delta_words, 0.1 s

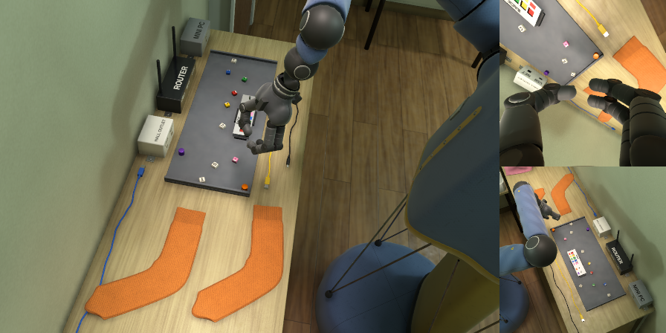R 75 901 793, -35 93 -7, 50 12 -86, 18, tips 0 -22 159, 15 19 160, -15 19 160. Camera 1098, 6 79 62, 100 -8 0

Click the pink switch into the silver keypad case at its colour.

R left 3 down 14 away 8 tipaway 4 ccw 13 tipleft 1 close 1t500501499i500500499m500500499
